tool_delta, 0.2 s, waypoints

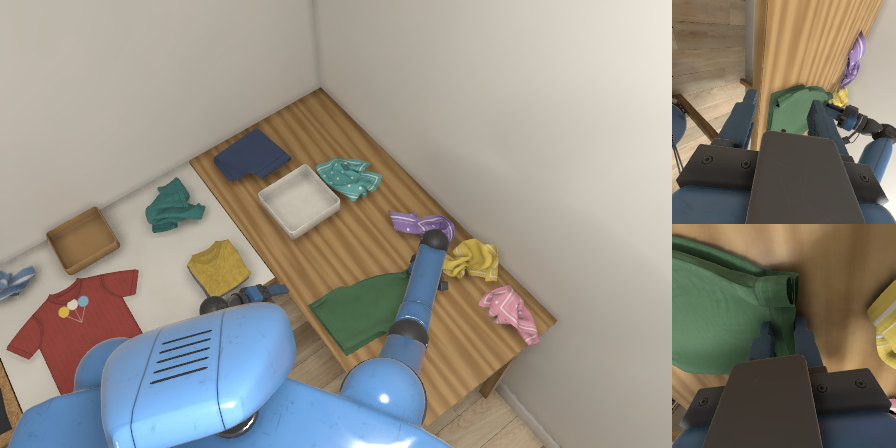R 173 1563 736, -13 99 -9, 81 16 56, 26. L -240 1496 673, 63 64 44, 53 -77 36, 60. Base. Camera 2378, -4 85 52, 100 5 0

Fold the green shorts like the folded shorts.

R500496502502500500494 L500500500 B500500500
